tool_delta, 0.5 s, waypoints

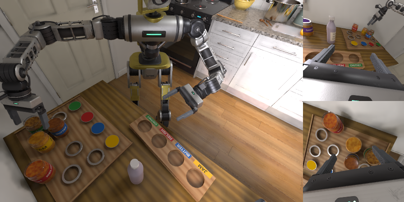R -453 508 303, -5 94 -34, -99 0 14, 110. L 108 496 392, -87 27 -41, -45 -9 89, 110. Base. Camera 674, 3 76 65, 100 -4 0

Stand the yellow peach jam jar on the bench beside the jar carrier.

R500500500 L447608635471500519500 B500500500
